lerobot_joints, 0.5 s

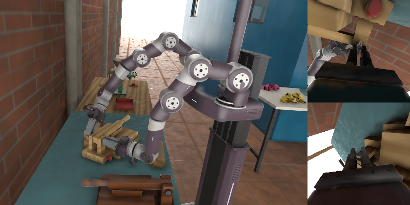R joints 8 60 53 34 -100 -39 -37, 597 -122 111, 41 57 -71, -47 -54 -70, 17. L joints -16 81 55 39 -26 -85 8, 522 -42 112, 75 -66 0, 66 74 -9, 15. Torso joints 869. Base. Camera 676 906 683, -34 -87 -35, -94 32 10
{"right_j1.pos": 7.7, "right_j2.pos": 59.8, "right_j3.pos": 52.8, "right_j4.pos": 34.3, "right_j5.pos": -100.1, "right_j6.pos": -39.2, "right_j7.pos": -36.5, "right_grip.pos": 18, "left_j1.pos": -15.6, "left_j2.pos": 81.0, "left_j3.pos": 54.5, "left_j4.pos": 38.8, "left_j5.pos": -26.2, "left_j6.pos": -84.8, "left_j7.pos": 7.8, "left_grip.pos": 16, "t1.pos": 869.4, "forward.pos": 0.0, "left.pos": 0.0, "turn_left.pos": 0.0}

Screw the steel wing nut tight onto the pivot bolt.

{"right_j1.pos": 7.7, "right_j2.pos": 59.7, "right_j3.pos": 52.9, "right_j4.pos": 34.4, "right_j5.pos": -100.1, "right_j6.pos": -39.1, "right_j7.pos": -36.6, "right_grip.pos": 0, "left_j1.pos": -17.1, "left_j2.pos": 80.5, "left_j3.pos": 58.9, "left_j4.pos": 33.5, "left_j5.pos": -24.5, "left_j6.pos": -83.0, "left_j7.pos": -57.5, "left_grip.pos": 0, "t1.pos": 869.4, "forward.pos": 0.1, "left.pos": 0.0, "turn_left.pos": 0.0}
